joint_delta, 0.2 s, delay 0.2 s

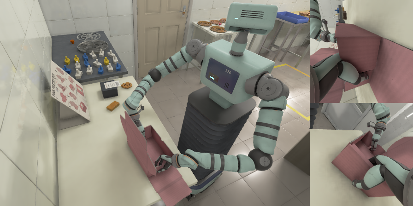R joints 45 33 -42 70 105 -74 -44, 514 -118 34, 5 4 -100, 6 100 4, 29, tips 13 20 104, 18 62 105, 3 62 105. L joints 36 36 -48 86 66 -36 -57, 543 106 28, 66 0 -75, 0 100 0, 0, tips 13 -29 104, 18 -38 104, 3 -40 105. Torso joints 304. Base. Camera 830 433 871, -44 -60 -67, -83 56 5

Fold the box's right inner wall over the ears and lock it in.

R473503535491538510440494t500505500i500499500m500500500 L496499501498493510493500t506470484i498514493m502512492 B500500500
